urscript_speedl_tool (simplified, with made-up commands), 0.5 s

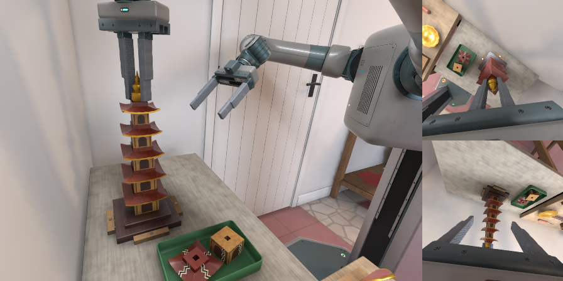R -1 128 591, -57 64 -52, 68 0 -74, 110. L -151 76 453, 0 100 0, -94 0 33, 27. Base. Camera 396, 2 35 93, 100 -6 0

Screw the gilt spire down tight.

right: speedl(in_tool([0.000, 0.000, 0.000, 0.00, 0.00, 0.00]), a=5)
right: rq_move(37)
left: speedl(in_tool([0.000, 0.000, 0.000, 0.00, 0.00, 0.39]), a=5)
left: rq_move(254)
set_base([0.000, 0.000, 0.000])
